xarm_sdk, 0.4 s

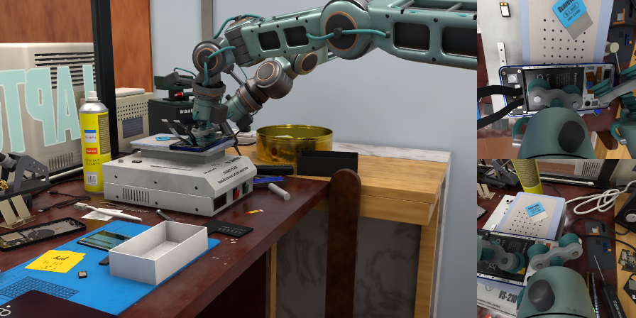R 789 -66 887, 77 21 -61, 38 -91 17, 40. L 762 15 873, 24 -10 -97, -20 -98 5, 0. Camera 210 950 1090, 43 -87 -23, -90 -44 0
right.set_servo_cartesian([788.7, -66.1, 886.8, 164.7, -51.1, 34.8])
right.set_gripper_position(850)
left.set_servo_cartesian([761.6, 15.0, 872.7, 176.9, -14.6, -10.9])
left.set_gripper_position(0)

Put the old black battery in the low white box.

right.set_servo_cartesian([787.1, -64.7, 887.8, 164.4, -51.1, 35.0])
left.set_servo_cartesian([762.2, 15.6, 873.9, 176.8, -16.2, -11.0])
